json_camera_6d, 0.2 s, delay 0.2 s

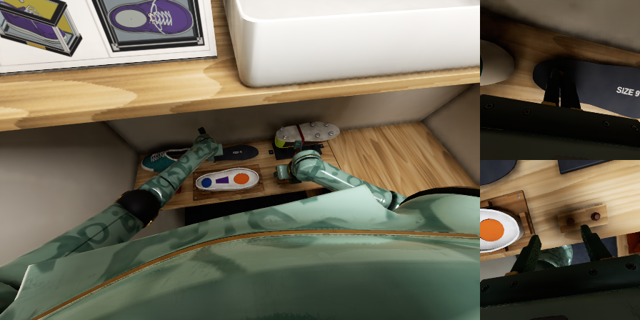R 182 56 655, -4 18 98, 99 -12 7, 64. L -137 -31 792, -6 8 99, 99 -12 7, 5. Base. Camera 716, 0 -47 -88
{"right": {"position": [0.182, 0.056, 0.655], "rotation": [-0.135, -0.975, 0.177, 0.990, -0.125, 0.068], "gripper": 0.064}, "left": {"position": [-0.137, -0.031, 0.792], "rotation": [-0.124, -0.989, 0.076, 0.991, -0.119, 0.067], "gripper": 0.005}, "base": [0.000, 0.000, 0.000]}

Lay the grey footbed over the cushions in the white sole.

{"right": {"position": [0.182, 0.056, 0.655], "rotation": [-0.134, -0.975, 0.177, 0.990, -0.124, 0.067], "gripper": 0.064}, "left": {"position": [-0.138, -0.014, 0.738], "rotation": [-0.143, -0.987, 0.069, 0.989, -0.140, 0.046], "gripper": 0.000}, "base": [0.000, 0.000, 0.000]}
